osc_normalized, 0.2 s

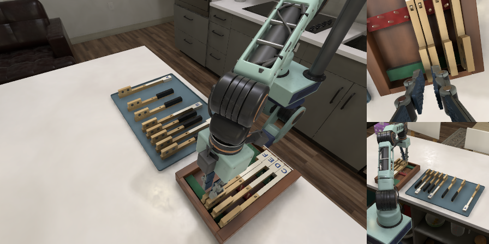R 602 310 101, 6 0 -100, -4 100 -1, 15. Base. Camera 770 459 562, -35 -60 -72, -86 51 -1

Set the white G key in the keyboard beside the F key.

[0.001, -0.147, 0.121, 0.000, 0.000, 0.000, 0.78, 0.000, 0.000, 0.000]
